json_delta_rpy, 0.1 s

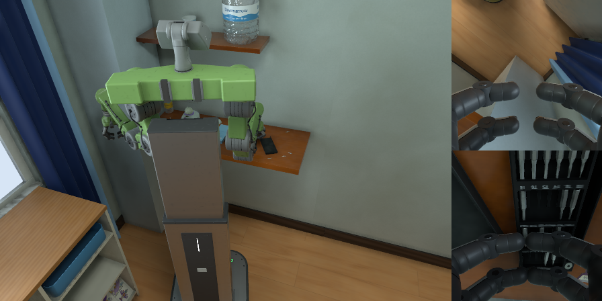R 542 -288 936, 34 -4 -94, 11 99 0, 0, tips 18 -9 130, 18 7 130, -18 7 130, -18 -7 131. L 368 484 1070, 1 0 -100, -34 94 0, 14, tips 18 15 131, 18 -14 130, -18 -14 130, -18 15 130. Base. Camera -1094 -211 2093, 79 5 -61, 3 -100 -4

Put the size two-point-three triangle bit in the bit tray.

{"right": {"grip": 0.06, "index": {"index_x": 0.0, "index_y": 1.7, "index_z": 0.0}, "middle": {"middle_x": 0.0, "middle_y": 1.5, "middle_z": 0.0}, "ring": {"ring_x": 0.0, "ring_y": -1.5, "ring_z": 0.0}}}
